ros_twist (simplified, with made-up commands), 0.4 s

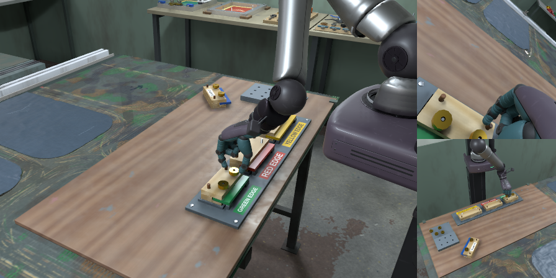R 356 156 73, 0 0 -100, 99 13 0, 19, tips 15 23 124, 15 71 126, 6 43 74, -10 40 66, -21 39 60. Base. Camera -96 808 602, 55 -67 -50, -77 -64 1

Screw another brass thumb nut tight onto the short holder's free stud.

twist: {linear: {x: -0.002, y: 0.000, z: 0.001}, angular: {x: 0.01, y: -0.02, z: 2.10}}
gripper: {position: 0.019}
thumb: {thumb_x: 0.000, thumb_y: 0.000, thumb_z: 0.000}
index: {index_x: 0.000, index_y: 0.000, index_z: 0.000}
middle: {middle_x: 0.000, middle_y: 0.000, middle_z: 0.000}
ring: {ring_x: 0.000, ring_y: 0.000, ring_z: 0.000}
little: {little_x: 0.000, little_y: 0.000, little_z: 0.000}
cmd_vel: {linear: {x: 0.000, y: 0.000}, angular: {z: 0.000}}
